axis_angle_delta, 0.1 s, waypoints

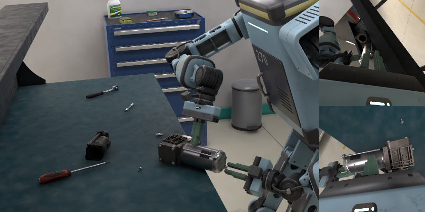R 372 83 85, 32 31 -90, 72 -69 2, 0. L 271 132 0, 71 -70 2, 54 53 -65, 14. Base. Camera 655 1385 697, -13 -93 -34, -99 15 -5

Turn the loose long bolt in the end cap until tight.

right position: 0.0 0.0 -1.0; rotation: -0.84 0.42 0.33 1.2
left position: 0.1 0.0 0.1; rotation: -0.72 0.70 -0.01 29.0
base: 0.0 0.0 0.0
